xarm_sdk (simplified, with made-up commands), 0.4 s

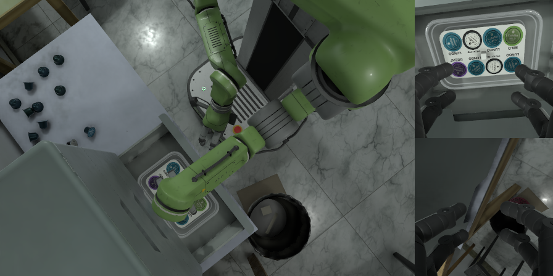R 301 115 94, 46 32 -83, -76 -34 -55, 38, tips 18 -27 146, 18 27 147, -18 27 146, -18 -27 146. L 482 183 189, 6 -1 -100, 15 99 0, 69, tips 19 43 146, 18 -43 147, -18 -42 146, -18 43 147. Base. Camera 371 177 1230, -5 -6 -100, -78 63 0
right.set_servo_cartesian([301.1, 115.5, 94.0, -146.4, 5.1, -62.7])
right.set_gripper_position(254)
right.move_thumb(18.3, -26.9, 146.5)
right.move_index(18.4, 26.7, 146.6)
right.move_middle(-18.4, 27.4, 146.3)
right.move_ring(-18.4, -27.4, 146.3)
left.set_servo_cartesian([481.8, 182.5, 189.3, 179.9, 3.6, 171.4])
left.set_gripper_position(466)
left.move_thumb(18.7, 42.5, 146.3)
left.move_index(18.4, -42.7, 146.9)
left.move_middle(-18.4, -42.4, 146.1)
left.move_ring(-18.4, 42.6, 146.6)
base.move(0.0, 0.0, 0.0)

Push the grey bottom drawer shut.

right.set_servo_cartesian([304.5, 115.4, 93.7, -146.4, 5.1, -62.7])
right.set_gripper_position(252)
right.move_thumb(18.1, -26.6, 146.4)
right.move_index(18.4, 26.6, 146.5)
right.move_middle(-18.4, 27.5, 146.2)
right.move_ring(-18.4, -27.4, 146.2)
left.set_servo_cartesian([480.7, 186.8, 189.9, 180.1, 3.2, 171.1])
left.set_gripper_position(480)
left.move_thumb(18.7, 44.1, 146.3)
left.move_index(18.4, -44.3, 146.4)
left.move_middle(-18.4, -44.1, 146.1)
left.move_ring(-18.4, 44.3, 146.6)
base.move(-0.1, -0.1, 0.0)
